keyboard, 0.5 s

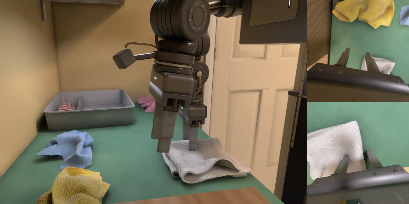R 107 274 619, 0 100 0, -15 0 99, 55. L 13 158 373, -14 99 -2, -18 0 98, 46. Base. Camera 301, 0 24 97, 100 0 0

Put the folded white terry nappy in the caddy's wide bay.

R> f1 w1 x10
